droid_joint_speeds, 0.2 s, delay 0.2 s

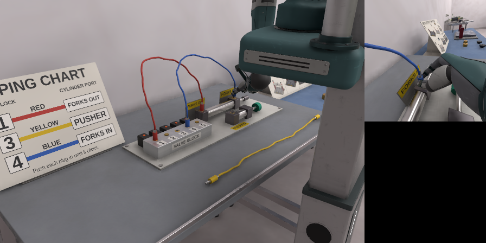R joints 50 80 109 -70 63, 422 -374 930, 77 -8 -63, -9 -100 2, 2, tips 18 35 124, 17 59 126, 7 45 63. Torso joints 900. Base. Camera -218 873 1403, 55 -73 -41, -80 -60 1

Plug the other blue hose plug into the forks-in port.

[-0.01, 0.06, -0.06, 0.00, 0.00, 1.00, 0.005, 0.023, -0.016, 0.010, -0.020, -0.021, 0.000, 0.000, 0.000, 0.000, 0.000, 0.000, 0.00]
